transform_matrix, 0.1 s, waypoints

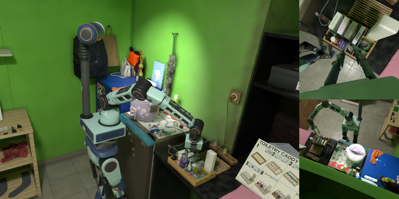R 354 -470 93, 25 23 -94, 70 -71 1, 35. Base. Camera -550 -1229 920, 55 75 -38, 82 -56 8
matrix: 0.667 0.701 0.254 0.354 0.661 -0.713 0.233 -0.470 0.345 0.012 -0.939 0.093; gripper: 0.035
base: 0.000 0.000 0.000

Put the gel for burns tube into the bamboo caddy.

matrix: 0.683 0.702 0.205 0.343 0.673 -0.713 0.197 -0.473 0.284 0.004 -0.959 0.115; gripper: 0.055
